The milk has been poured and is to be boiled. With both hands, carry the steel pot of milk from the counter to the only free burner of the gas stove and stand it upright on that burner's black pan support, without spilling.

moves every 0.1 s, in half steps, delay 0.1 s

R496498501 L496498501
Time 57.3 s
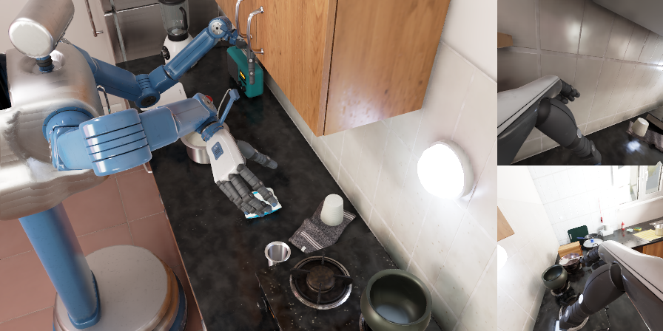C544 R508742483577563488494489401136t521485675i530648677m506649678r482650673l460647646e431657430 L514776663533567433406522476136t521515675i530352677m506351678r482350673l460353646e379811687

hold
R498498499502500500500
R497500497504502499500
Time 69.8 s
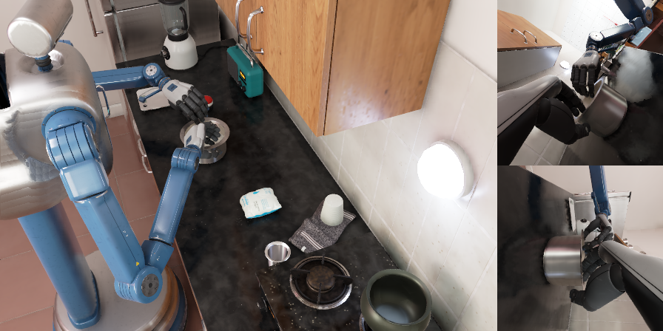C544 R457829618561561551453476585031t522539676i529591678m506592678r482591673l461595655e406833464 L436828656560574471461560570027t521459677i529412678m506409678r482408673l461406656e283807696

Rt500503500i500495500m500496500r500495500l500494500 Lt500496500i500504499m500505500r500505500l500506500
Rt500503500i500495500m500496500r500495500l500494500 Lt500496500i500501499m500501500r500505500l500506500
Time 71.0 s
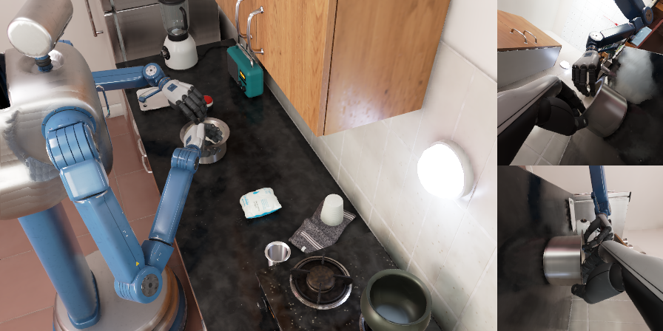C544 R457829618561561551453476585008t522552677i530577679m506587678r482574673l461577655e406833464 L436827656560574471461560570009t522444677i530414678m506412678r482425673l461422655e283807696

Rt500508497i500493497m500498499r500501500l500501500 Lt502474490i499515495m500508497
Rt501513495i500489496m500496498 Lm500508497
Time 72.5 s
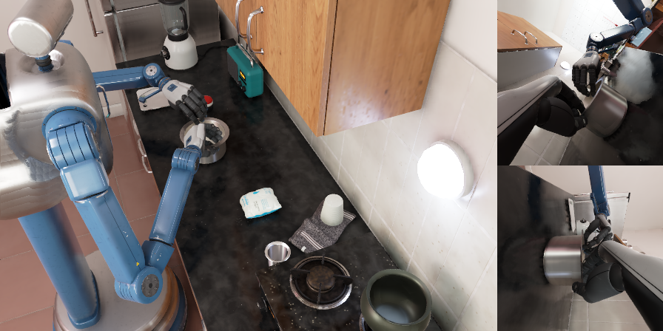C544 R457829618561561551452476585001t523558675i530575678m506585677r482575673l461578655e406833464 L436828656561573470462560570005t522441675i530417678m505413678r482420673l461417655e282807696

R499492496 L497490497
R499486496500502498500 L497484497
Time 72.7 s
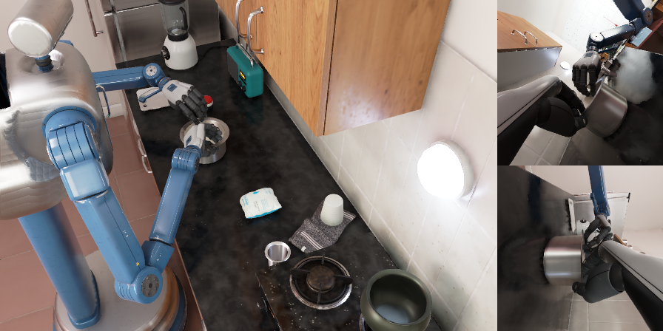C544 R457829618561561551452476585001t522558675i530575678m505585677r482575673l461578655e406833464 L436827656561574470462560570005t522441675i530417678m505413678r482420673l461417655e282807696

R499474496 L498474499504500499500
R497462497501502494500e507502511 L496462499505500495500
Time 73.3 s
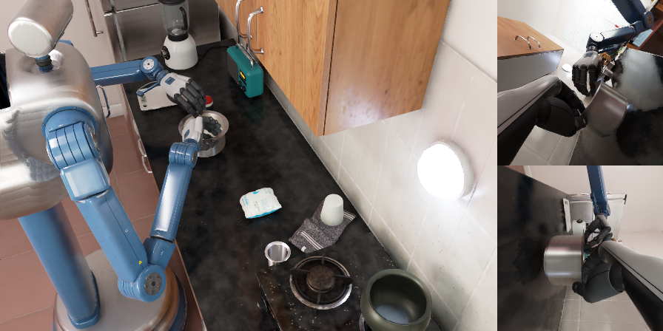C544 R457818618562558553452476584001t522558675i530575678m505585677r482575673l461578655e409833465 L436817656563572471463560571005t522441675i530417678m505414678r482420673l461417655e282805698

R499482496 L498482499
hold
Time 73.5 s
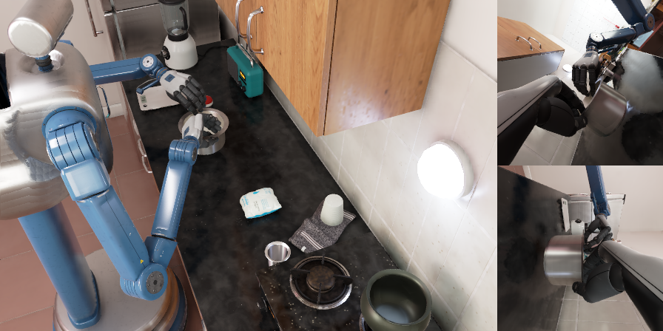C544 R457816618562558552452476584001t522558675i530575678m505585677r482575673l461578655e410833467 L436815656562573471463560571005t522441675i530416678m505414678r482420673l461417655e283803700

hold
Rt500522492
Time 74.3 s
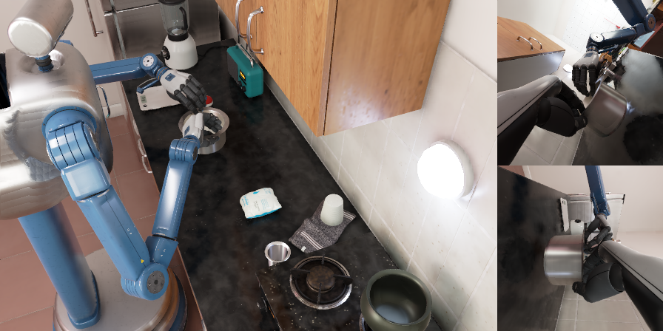C544 R458815617562558552452476584001t522558676i530575678m505585677r482575673l461578655e411833467 L437814655563572471463560571005t522441675i530416678m505414678r482420673l461417655e283803700

R528470479e531484492 L526472479t501478492i499515495m501508497
R538464470e542476486 L537464473
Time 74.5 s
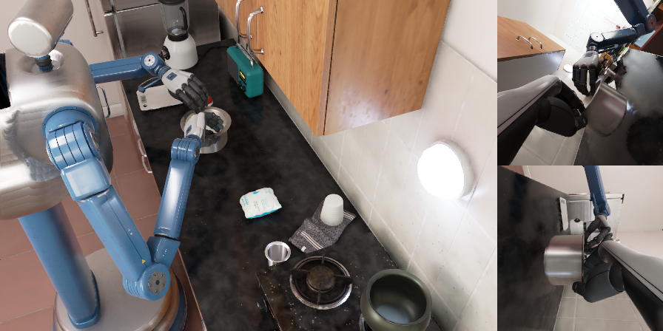C544 R460813616562558553452476584001t522558676i530575678m505585677r482575673l461578655e412832466 L440812654562573471463560571005t522441675i530417678m505414678r482420673l461417655e286803702

R547462464e546472478 L545458466
R553458456e547466472 L551456457
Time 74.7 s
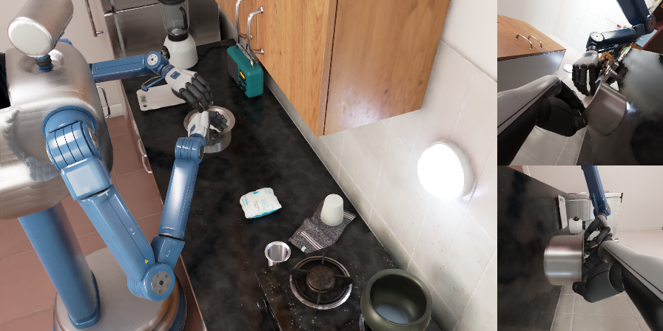C544 R465809613562558552452476584001t522558676i530575678m505585677r482575673l461578655e417829464 L445808651562573471463560571005t522442676i529417678m506414677r482420673l461417655e291803705

R558454451e547460464 L554454452
R562454444500504498500e545454456 L559452445501500498500
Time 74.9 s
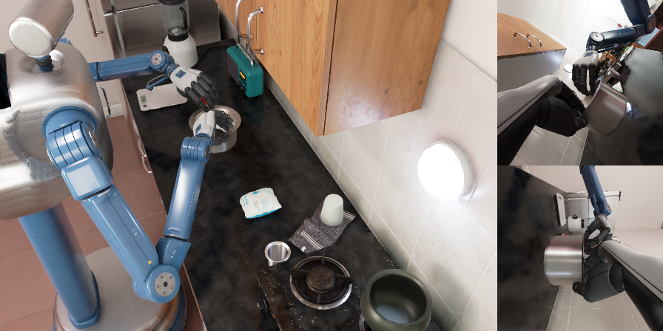C544 R471805608562558552452476584001t522558676i530575678m505585677r482575673l461578655e421825460 L451805647562573471463559571005t522442676i529417678m506415677r482420673l461417655e299803708

R563456439e541450451 L560452442
R564458435e534446444 L563454437500502498500
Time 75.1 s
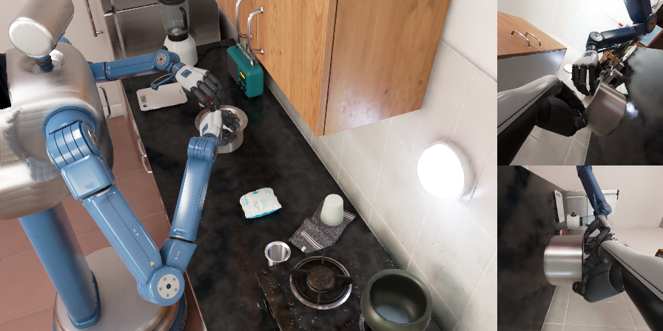C544 R478801602563558552452476585001t522558676i530575678m505585677r482575673l461578655e426820455 L458800641562573471463559572005t522442676i529417678m506415677r482420673l461417655e308804709

R565460431500504500500t500521492i498482492e527442442 L564456433
R564462427e522442439 L563460429
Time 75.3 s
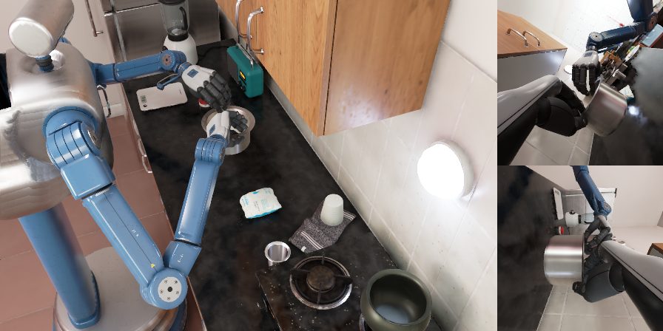C544 R485797596563558552452476585001t522558676i530575678m505585677r482575673l461578655e430814448 L465796634562573471464560572005t522442676i529417678m506415677r482420673l461417655e319806709

R564466425498504499500e518440438 L562462425
R563468421498506499500e510440440 L562464425501502498500
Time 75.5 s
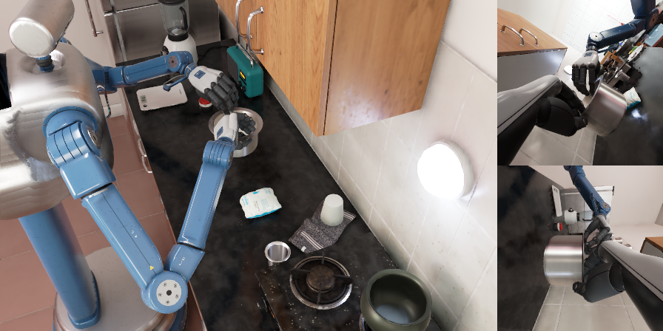C544 R492794588563558552453475585001t521558676i529575678m505585677r482575673l461578655e432808441 L472793627562573470464560572005t522442676i529417678m506415677r482420673l461417655e331810706

R563468419e502442442 L562466423
R561472419e497444445 L559470422500502500500
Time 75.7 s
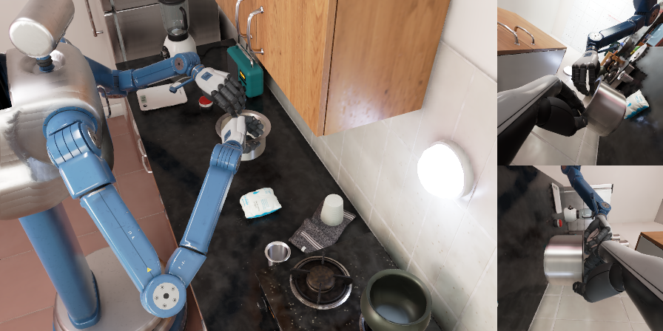C544 R499791580563558551454476585001t521558676i529575678m505585677r482575673l461578655e433801434 L479790619562573470465559573005t522442676i529417678m506415677r482420673l461417655e343812702

R560474417500504498500e494448450 L559472422e603516442
R558478418500506498500e489452453 L557474420500502498500e598514439
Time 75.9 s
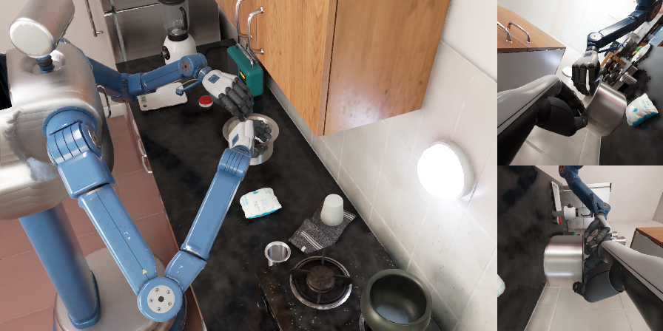C544 R505788571563558551454475585001t521558676i529575678m505585677r482575673l461578655e432795427 L486788610561573469465559573005t522442676i529417678m506415677r482420673l461417655e354814697

R556480416498506499500e488460460 L556476418501502498500e594508438
R555480414498506499500 L554476419
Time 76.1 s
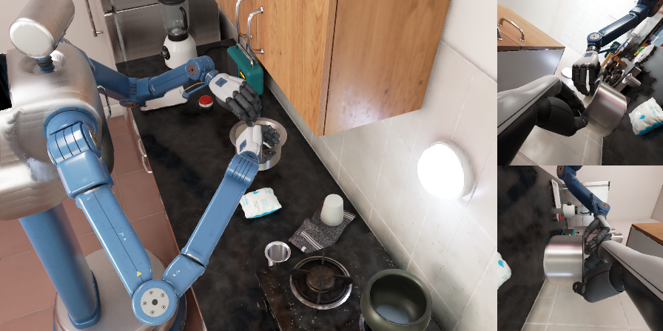C544 R512787562564558550455475586001t521558676i529575678m505585677r482575673l461578655e430789422 L493786602561573469466560573005t522442676i529417678m506415677r482420673l461417655e365815691

R553482413 L554478417500502498500
R551484413498506499500 L552482417
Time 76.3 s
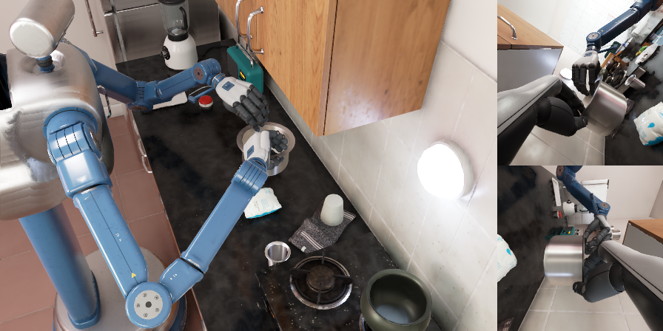C544 R518785553565558550456475586001t521558676i529575678m505585677r482575673l461578655e428785418 L500784593561573468467559573005t522442676i529417678m506415677r482420673l461417655e374816684

R551486413 L551482415
R548488412498506499500 L549484414502502500500
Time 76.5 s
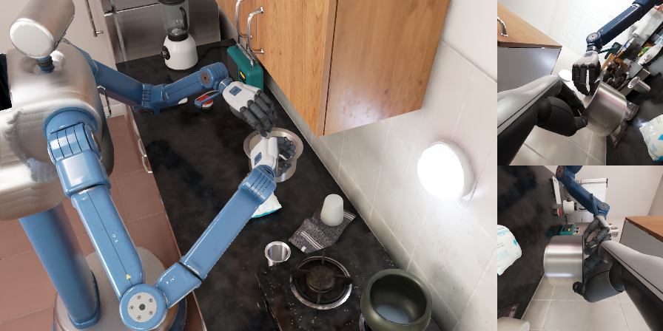C544 R524784544565558549457475587000t521558676i529575678m505585677r482575673l461578655e426783415 L506783583560573467467560573005t522442676i529417678m506415677r482420673l461417655e382815678

R548488410e489494490 L548484412e576464465
R546490411496506499500e492498494 L547486412500502498500e576444490
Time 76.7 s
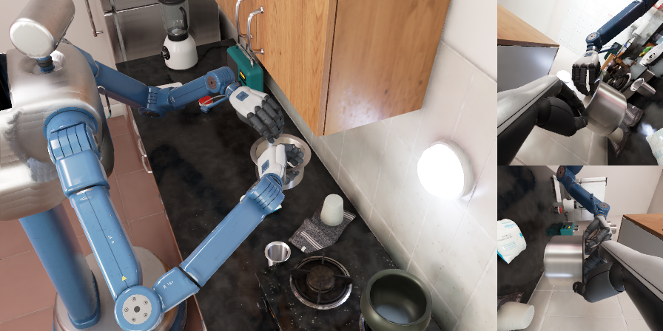C544 R529783534566557549458475587000t521558676i529575678m505585677r482575673l461578655e424782413 L512782574560573467468559574005t522442676i529417678m506415677r482420673l461417655e390814671

R544492411 L545488415500502498500e570454475
R542492410496506501500 L543490413500502498500e562472444
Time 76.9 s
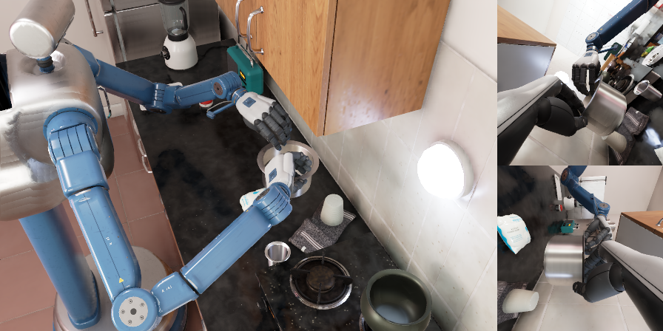C544 R535783525566558548458475587000t521558676i529575678m505585677r482575673l461578655e422782412 L517782564560573467469559574005t522442676i529417678m506415677r482420673l461417655e398808670

R541494406498506500500 L542492410500502498500
R538496404498506499500 L539492406
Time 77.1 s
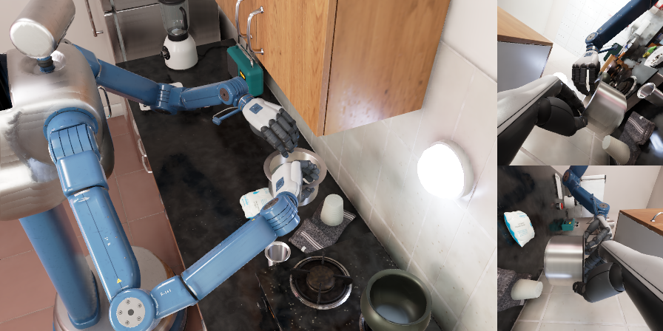C544 R539782515567558547459475588000t521558676i529575678m505585677r482575673l461578655e421782412 L523782555559573466470559574005t522442676i529417678m506415677r482420673l461417655e405805665

R536498405496506499500 L537492407501502498500
R534498405496506501500 L535494407
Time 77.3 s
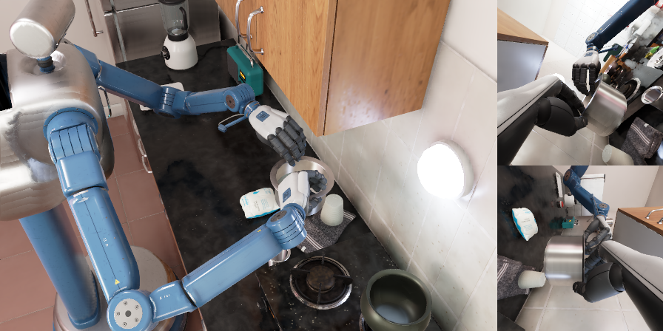C544 R544783504567557547460475588000t521558676i529575678m505585677r482575673l461578655e420782411 L528782545559573465470560575005t522442676i529417678m506415677r482420673l461417655e410803657

R532498404496506501500e508492498 L533494408500502498500t501477491i500515494m500506498e555454445
R528500405 L529496407e563430470
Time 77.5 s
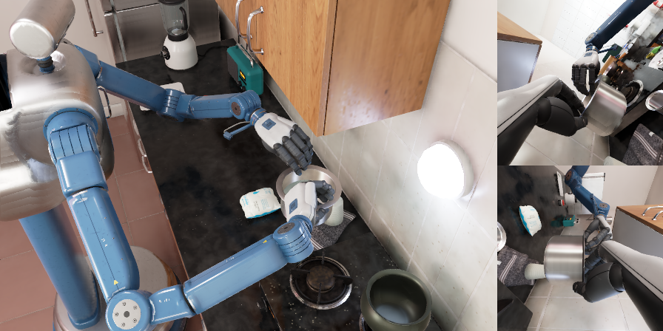C544 R548783494568558546461475589000t521558676i529575678m505585677r482575673l461578655e420781410 L532782534559573465471559575005t522442676i529417678m506415677r482420673l461417655e415801649

R525500407496506501500 L527496409e564414476
R521500410 L522498412500502498500e558416469
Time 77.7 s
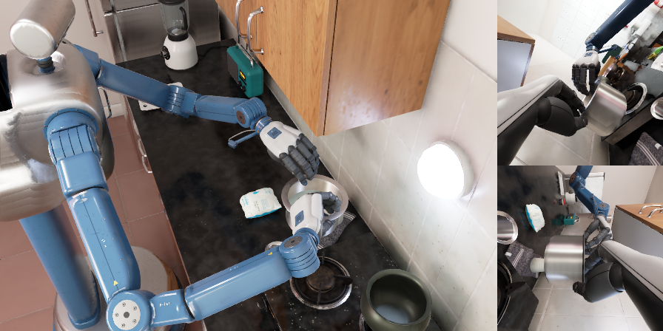C544 R552784484568558545462475589000t521558676i529575678m505584677r482575673l461578655e421781410 L536783524558573465472559575005t522442676i530417678m506415677r482420673l461417655e421794646

R516502414 L516498416e552422461
R511504419498504499500 L511500419e545430456
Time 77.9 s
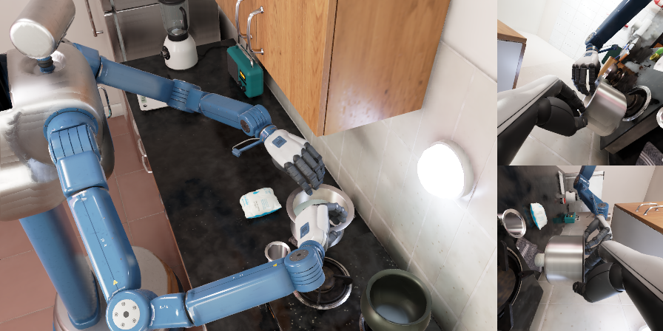C544 R554784474568558545462475589000t521558676i529575678m505584677r482575673l461578655e421779410 L539783515558573464472559576005t522442676i531417678m506415677r482420673l461417655e427785643

R508502422498506499500 L508500424e540434451
R503504427 L503500429500502500500e535438448
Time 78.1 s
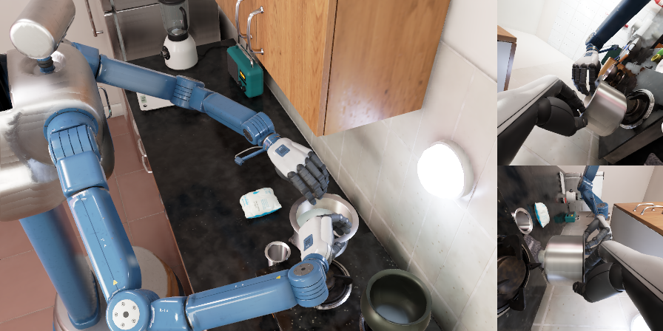C544 R556785465569557545463475589000t521558676i529575678m505584677r482575673l461578655e421779410 L541784506558573464473560576005t522442676i531417678m506415677r482420673l461417655e432778639

R500502432 L500500432e530440447
R497502439 L495500439e525448449
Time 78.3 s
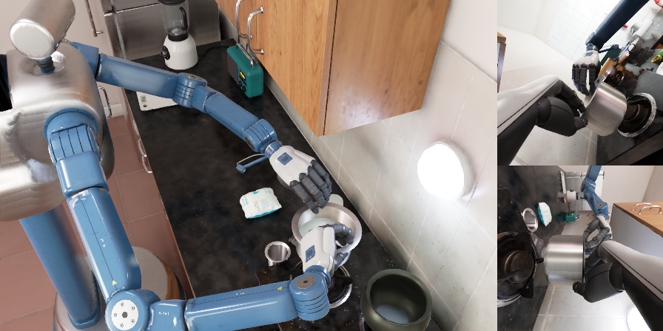C544 R557786457569557544464475590000t521558676i529575678m505584677r482575673l461578655e421778409 L542785498558573463473560576005t522442676i531417678m506415677r482420673l461417655e435773635

R495502446t501520492i499481492m501494498 L491500447e519458450
R492502457 L490498457e512468458
